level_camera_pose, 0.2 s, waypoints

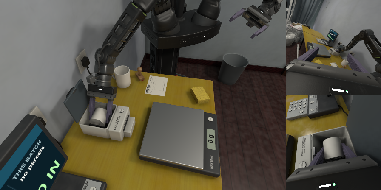R -194 602 437, -14 79 -60, -98 -1 21, 63. L 443 353 754, -75 7 -65, -64 -31 70, 110. Camera 645, -1 72 69, 100 1 0
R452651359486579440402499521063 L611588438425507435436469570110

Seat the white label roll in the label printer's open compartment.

R452653359486579440402499521053
